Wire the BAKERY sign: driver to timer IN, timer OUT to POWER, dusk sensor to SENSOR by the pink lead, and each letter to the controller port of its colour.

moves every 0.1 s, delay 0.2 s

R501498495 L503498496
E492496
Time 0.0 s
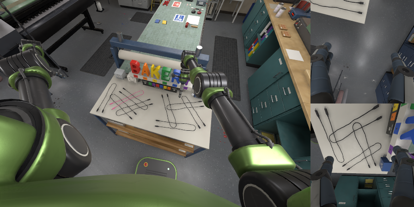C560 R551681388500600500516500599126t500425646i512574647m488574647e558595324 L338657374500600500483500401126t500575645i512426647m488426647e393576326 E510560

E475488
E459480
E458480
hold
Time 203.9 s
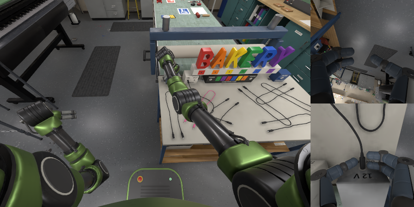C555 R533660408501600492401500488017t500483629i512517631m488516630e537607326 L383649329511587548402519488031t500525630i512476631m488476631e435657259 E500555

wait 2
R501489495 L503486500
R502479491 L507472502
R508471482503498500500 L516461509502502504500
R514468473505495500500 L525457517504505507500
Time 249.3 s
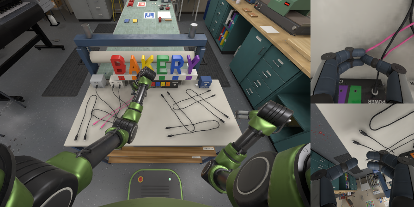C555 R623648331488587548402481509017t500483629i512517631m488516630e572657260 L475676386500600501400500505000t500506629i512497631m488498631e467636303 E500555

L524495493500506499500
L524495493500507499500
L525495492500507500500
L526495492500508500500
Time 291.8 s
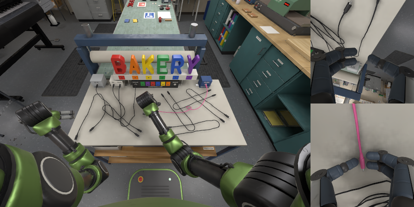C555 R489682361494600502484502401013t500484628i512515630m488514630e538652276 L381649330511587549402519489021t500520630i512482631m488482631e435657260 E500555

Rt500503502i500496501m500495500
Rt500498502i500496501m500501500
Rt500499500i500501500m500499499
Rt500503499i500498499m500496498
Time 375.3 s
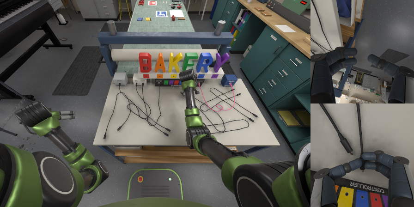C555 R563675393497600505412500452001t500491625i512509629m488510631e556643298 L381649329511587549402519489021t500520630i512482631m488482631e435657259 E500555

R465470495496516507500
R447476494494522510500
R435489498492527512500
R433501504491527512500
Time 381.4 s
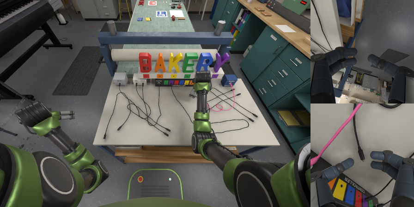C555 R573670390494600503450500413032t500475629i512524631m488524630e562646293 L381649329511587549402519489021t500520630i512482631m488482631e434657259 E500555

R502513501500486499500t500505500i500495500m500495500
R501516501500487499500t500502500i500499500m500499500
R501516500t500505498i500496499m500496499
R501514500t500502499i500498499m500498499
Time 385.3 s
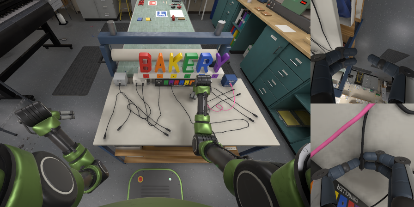C555 R574677391495600502465500406006t500487628i512511630m488510631e563648291 L381649329511587549402519489021t500520630i512482631m488482631e434657259 E500555

R500499499
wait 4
R499500499
hold
hold
hold
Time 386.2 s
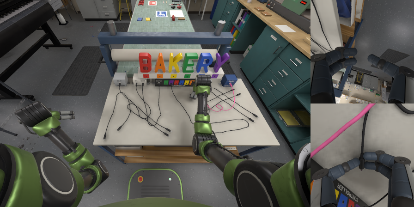C555 R574677391495600502465500406006t500487628i512511630m488510631e563648291 L381649329511587549402519489021t500520630i512482631m488482631e434657259 E500555

hold
Rt500508496i500495498m500493497
Rt500515490i500489494m500487493
Rt500520484i500484490m500482489
Ri500484490m500482488
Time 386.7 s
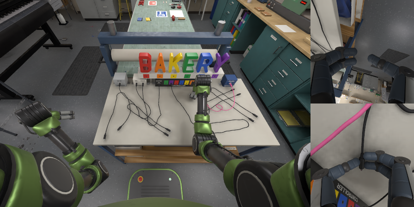C555 R573677391495600502465500406006t500487628i512510630m488510631e563648291 L381649329511587549402519489021t500520630i512482631m488482631e434657259 E500555

Rt500518486
Rt500516489i500485491m500482488
hold
Rt500516488
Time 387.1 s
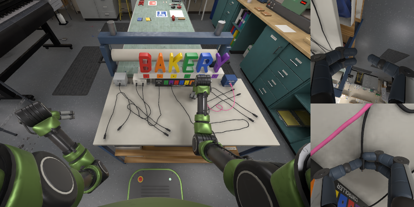C555 R573677391495600502465500406001t500491625i512509629m488510631e563648291 L381649329511587549402519489021t500520630i512482631m488482631e434657259 E500555

hold
hold
R501496499
R501492499
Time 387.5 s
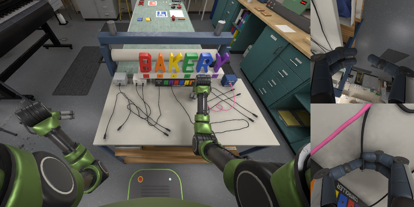C555 R573677391495600502465500406002t500491625i512509629m488510631e563648291 L381649329511587549402519489021t500520630i512482631m488482631e434657259 E500555

R500486499
R501481499
R505474500500505500500
R512467501499512500500
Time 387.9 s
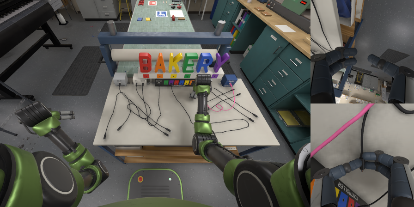C555 R573676391495600502465500406002t500491625i512509630m488510631e563647291 L381649329511587549402519489021t500520630i512482631m488482631e434657259 E500555

R525461502498524500500
R537459503497533500500
R548460506496540500500
R553463508496543500500
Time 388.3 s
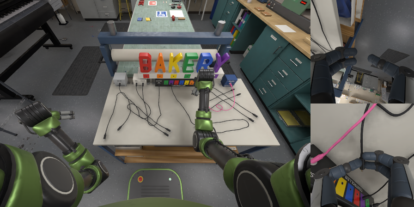C555 R576667391495600502455499411002t500491625i512509630m488510631e564645295 L381649329511587549402519489021t500520630i512482631m488482631e435657259 E500555

R555468510496544500500
R555472512496544500500
R554479516496544500500
R550485519496542500500
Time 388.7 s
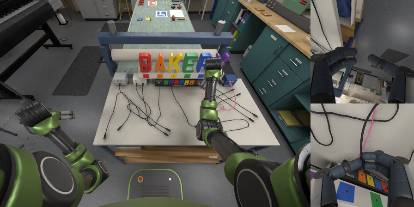C555 R592655394495600500421496439002t500491625i512509630m488510631e569636306 L381649329511587549402519489021t500520630i512482631m488482631e434657259 E500555

R539495521497535500500
R527503521498525500500
R515505515499515500500
hold
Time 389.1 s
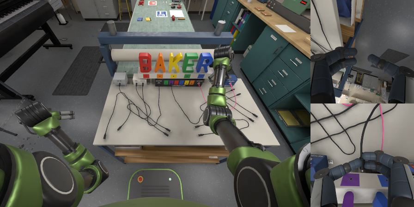C555 R607650400494600498402493481002t500491625i512509630m488510631e576623318 L381649329511587549402519489021t500520630i512482631m488482631e434657259 E500555

hold
R500499500
hold
hold
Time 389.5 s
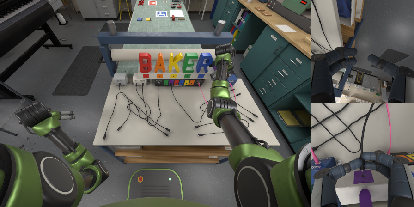C555 R611651403493600498400493494002t500491625i512509630m488510631e578616322 L381649329511587549402519489021t500520630i512482631m488482631e434657259 E500555

hold
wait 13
R500500501502498499500
R500501503505497499500
R500501506
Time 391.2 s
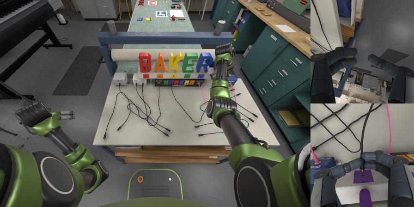C555 R611651404493600498400493494002t500491625i512509630m488510631e578616322 L381649329511587549402519489021t500520630i512482631m488482631e434657259 E500555

R500500508
R500500508
R500499509
R499499508
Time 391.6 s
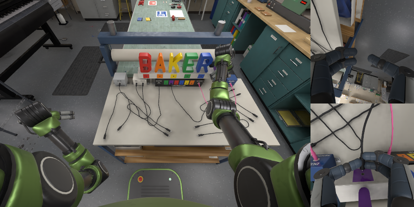C555 R611652406494600502401494491002t500491625i512509630m488510631e578617321 L381649329511587549402519489021t500520630i512482631m488482631e434657259 E500555

R499498508
R499497508
R499496509
hold
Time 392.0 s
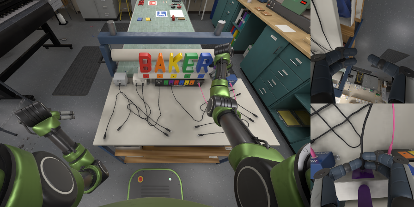C555 R611652408494600502401494491002t500491625i512509630m488510631e578614323 L381649329511587549402519489021t500520630i512482631m488482631e434657259 E500555

hold
hold
hold
R500497507
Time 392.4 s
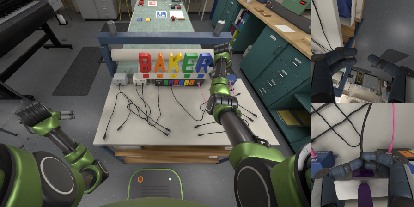C555 R611652410494600502401494491002t500491625i512509630m488510631e578612325 L381649330511587549402519489021t500520630i512482631m488482631e434657260 E500555

R499496509
R499496509
R499496509
hold
hold
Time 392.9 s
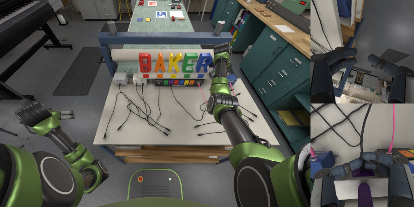C555 R611652411494600501401494491002t500491625i512509630m488510631e578612326 L381649330511587549402519489021t500520630i512482631m488482631e434657260 E500555

hold
R500498502
R500499495t500513492i500488493m500485491
R500499494t500505497i500496498m500494497
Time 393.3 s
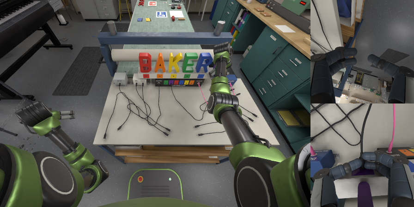C555 R611652411494600502401494491002t500491625i512509630m488510631e578611326 L381649330511587549402519489021t500520630i512482631m488482631e434657260 E500555

Rt500499500i500501500m500501500
Rt500498500i500502500m500502500
Rt500497500i500504500m500503499
Rt500496500i500504500m500504499
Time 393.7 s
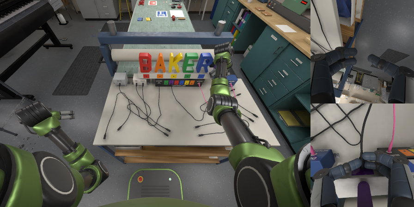C555 R611651409494600503401495491003t500490626i512509630m488511632e578613324 L381649329511587548402519489021t500520630i512482631m488482631e434657259 E500555

hold
Ri500502500m500502500
Rt500499501i500503500m500503500
Rt500499503
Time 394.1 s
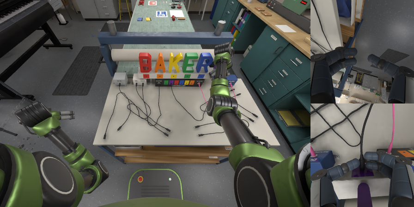C555 R611652409494600502401494491011t500486626i512513630m488514631e578614323 L381649329511587549402519489021t500520630i512482631m488482631e434657259 E500555

Rt500498503i500502501
hold
Rt500498501m500500499
Rt500499501i500501500
hold
R500498498
R500491496
R501484493t500495500i500504500m500504500
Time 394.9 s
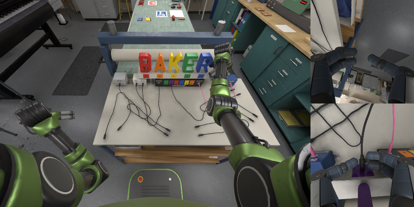C555 R611652409494600502401494491017t500483629i512516631m488517630e578614323 L381649329511587549402519489021t500520630i512482631m488482631e434657259 E500555

R501479488t500492500i500507500m500507500
R501480485
R500486487
Ri500502500
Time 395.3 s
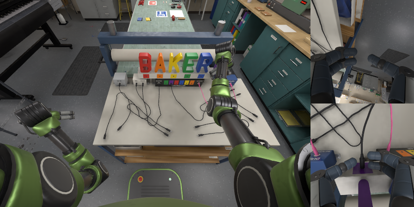C555 R611649408494600502401494491021t500481629i512518631m488518630e578614323 L381649329511587549402519489021t500520630i512482631m488482631e434657259 E500555

R500497496
hold
hold
R500498499 L500499499
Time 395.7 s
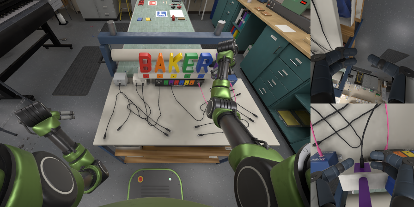C555 R611645404494600502401494491032t500475629i512524631m488524630e578616322 L381649329511587549402519489021t500520630i512482631m488482631e434657259 E500555

R500494499e500494501 L500494499e499495501
R500486499e500486501 L500486499e499487501
R500477499e500478501 L500477499e499479501
R500473498e500473500 L500474499e500474500
R500476498e500476500 L500477499e501476500
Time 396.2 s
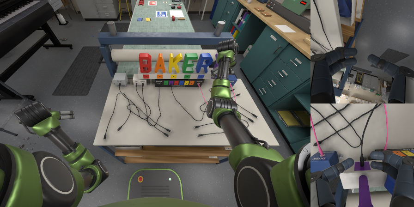C555 R611644404494600502401494491032t500475629i512524631m488524630e578617322 L381648329511587549402519489021t500520630i512482631m488482631e434658259 E500555

L500485499e501484500
hold
hold
L500499499
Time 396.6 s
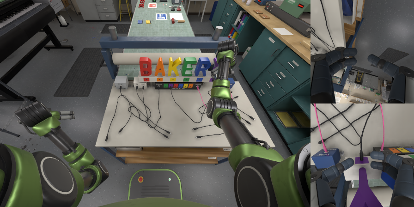C555 R611645404494600502401494491032t500475629i512524631m488524630e578617322 L381649329511587549402519489021t500520630i512482631m488482631e434658259 E500555

hold
hold
R498500494503507501500
R495502489506515503500
R491505481509526505500
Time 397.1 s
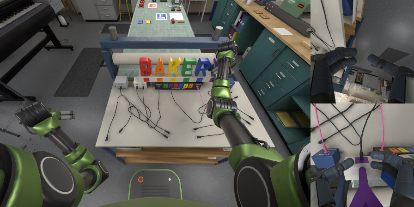C555 R611645404494600502401494491032t500475629i512524631m488524630e578616322 L381649329511587549402519489021t500520630i512482631m488482631e434657259 E500555

R488506475512534506500
R486508471518537505500
R485509468523536504500
R484510467528534503500
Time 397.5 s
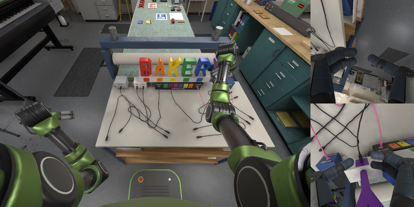C555 R609646401492599510401491508032t500475629i512524631m488524630e577622318 L381649329511587549402519489021t500520630i512482631m488482631e434657259 E500555

R483510466531532504500
R483510467532532507500
R484510468531533510500
R485510470529534514500
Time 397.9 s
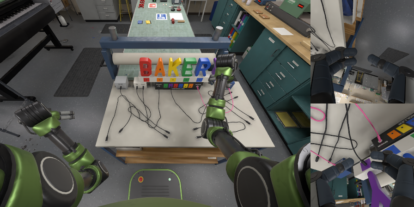C555 R604649391498591542413478544032t500475629i512524631m488524630e573638303 L381649329511587549402519489021t500520630i512482631m488482631e434657259 E500555

R486510472527534517500
R487510473525534520500
R487509475524534523500
R488509476521534525500
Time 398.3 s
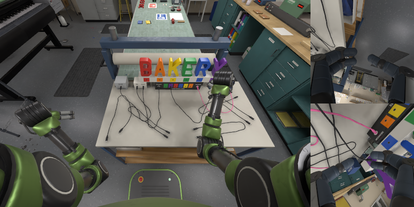C555 R599652383508573568437450560032t500475629i512524631m488524630e568650285 L381649329511587549402519489021t500520630i512482631m488482631e434657259 E500555

R488508477519534527500
R489508478515534529500
R489507479513534530500
R489507479511534531500
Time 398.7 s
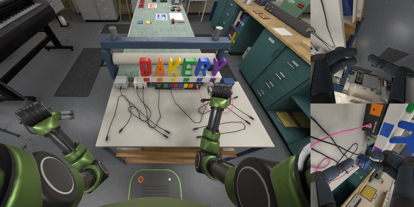C555 R596655376519558579477424561032t500475629i512524631m488524630e565656271 L381649329511587549402519489021t500520630i512482631m488482631e434657259 E500555

R489507479509534531500
R489508479506535531500
R489507479504535532500
R488507479501535532500
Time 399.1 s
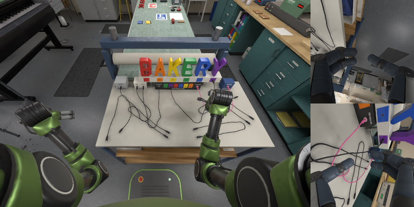C555 R592657369530555578525417550032t500475629i512524631m488524630e564658264 L381649329511587549402519489021t500520630i512482631m488482631e434657259 E500555

R488507478499536531500
R488507478496536530500
R487508477494537529500
R487508476492537528500
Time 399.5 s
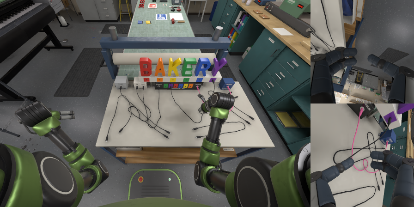C555 R589659363537565566567432529032t500475629i512524631m488524630e563658261 L381649329511587549402519489021t500520630i512482631m488482631e434657259 E500555

R487509476490538527500
R486510475487538525500
R486511474486538523500
R485511473487539522500
